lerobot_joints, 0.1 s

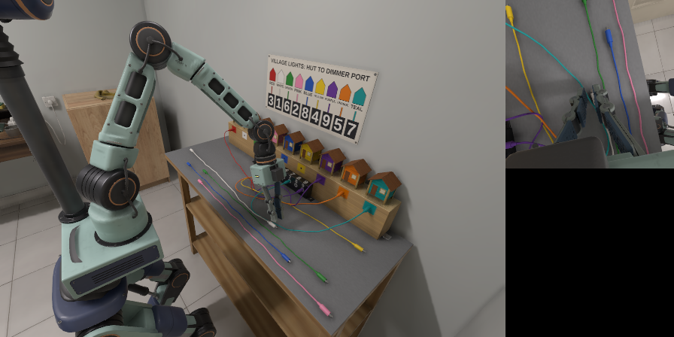R joints -28 29 -47 116 2 36 69, 454 -179 59, 2 -36 -93, -100 -9 1, 14. Torso joints 280. Base. Camera 51 -600 598, 49 69 -53, 82 -57 2
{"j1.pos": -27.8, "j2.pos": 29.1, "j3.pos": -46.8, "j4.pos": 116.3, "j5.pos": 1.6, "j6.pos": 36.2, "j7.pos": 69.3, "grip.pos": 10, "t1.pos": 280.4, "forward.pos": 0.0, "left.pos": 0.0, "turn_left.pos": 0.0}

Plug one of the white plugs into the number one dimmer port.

{"j1.pos": -23.1, "j2.pos": 30.1, "j3.pos": -43.8, "j4.pos": 117.5, "j5.pos": 2.2, "j6.pos": 31.2, "j7.pos": 63.7, "grip.pos": 1, "t1.pos": 280.4, "forward.pos": 0.0, "left.pos": 0.0, "turn_left.pos": 0.0}
